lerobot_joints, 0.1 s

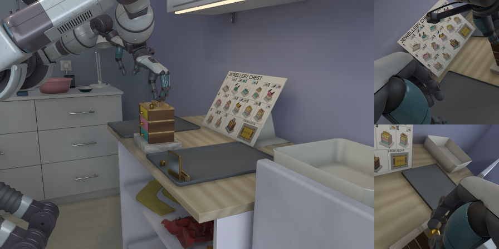R joints 158 -1 -111 103 97 -97 145, 619 154 186, 0 -5 -100, 64 -76 4, 6, tips 20 45 152, 34 73 154, 8 71 154. L joints 149 101 -86 137 91 -75 24, 500 413 271, 5 -1 -100, -97 23 -5, 28, tips 22 -34 153, 34 -83 155, 9 -82 154. Torso joints 290. Base. Camera 529 -1208 388, 15 96 -23, 99 -15 0
{"right_j1.pos": 157.6, "right_j2.pos": -1.2, "right_j3.pos": -111.2, "right_j4.pos": 103.3, "right_j5.pos": 97.2, "right_j6.pos": -97.1, "right_j7.pos": 144.6, "right_grip.pos": 5, "right_thumb_x.pos": 20.0, "right_thumb_y.pos": 45.3, "right_thumb_z.pos": 152.3, "right_index_x.pos": 34.0, "right_index_y.pos": 72.8, "right_index_z.pos": 153.5, "right_middle_x.pos": 8.4, "right_middle_y.pos": 71.0, "right_middle_z.pos": 153.5, "left_j1.pos": 149.0, "left_j2.pos": 101.5, "left_j3.pos": -86.1, "left_j4.pos": 136.8, "left_j5.pos": 90.5, "left_j6.pos": -74.8, "left_j7.pos": 24.1, "left_grip.pos": 24, "left_thumb_x.pos": 21.6, "left_thumb_y.pos": -33.7, "left_thumb_z.pos": 152.8, "left_index_x.pos": 34.1, "left_index_y.pos": -82.6, "left_index_z.pos": 155.0, "left_middle_x.pos": 8.7, "left_middle_y.pos": -82.1, "left_middle_z.pos": 154.5, "t1.pos": 289.9, "forward.pos": 0.0, "left.pos": 0.0, "turn_left.pos": 0.0}

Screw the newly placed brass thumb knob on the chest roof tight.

{"right_j1.pos": 149.3, "right_j2.pos": -2.2, "right_j3.pos": -105.5, "right_j4.pos": 94.5, "right_j5.pos": 103.3, "right_j6.pos": -111.0, "right_j7.pos": 160.8, "right_grip.pos": 0, "right_thumb_x.pos": 22.6, "right_thumb_y.pos": 62.2, "right_thumb_z.pos": 146.3, "right_index_x.pos": 32.0, "right_index_y.pos": 64.1, "right_index_z.pos": 151.0, "right_middle_x.pos": 8.5, "right_middle_y.pos": 64.9, "right_middle_z.pos": 151.0, "left_j1.pos": 149.1, "left_j2.pos": 101.5, "left_j3.pos": -86.1, "left_j4.pos": 136.9, "left_j5.pos": 90.6, "left_j6.pos": -74.7, "left_j7.pos": 24.1, "left_grip.pos": 24, "left_thumb_x.pos": 21.7, "left_thumb_y.pos": -33.5, "left_thumb_z.pos": 152.9, "left_index_x.pos": 34.0, "left_index_y.pos": -82.7, "left_index_z.pos": 155.0, "left_middle_x.pos": 8.7, "left_middle_y.pos": -82.0, "left_middle_z.pos": 154.5, "t1.pos": 290.1, "forward.pos": 0.0, "left.pos": 0.0, "turn_left.pos": 0.0}
